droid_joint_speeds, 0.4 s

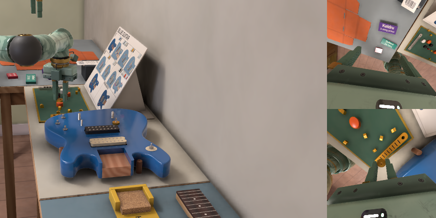R joints 117 63 -106 124 -117 101 -22, 431 -270 79, 0 1 -100, 78 -63 0, 23. L joints 147 53 -111 94 164 -130 86, 490 320 292, 0 0 -100, 0 -100 0, 110. Torso joints 231. Base. Camera -8 -1820 627, 46 82 -34, 88 -47 7

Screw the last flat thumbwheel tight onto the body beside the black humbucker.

[0.43, 0.60, -0.27, -0.34, -0.10, 0.33, -2.95, 0.84, 0.00, 0.00, 0.00, 0.00, 0.00, 0.00, 0.00, 0.00, 0.000, 0.000, 0.000, 0.000]
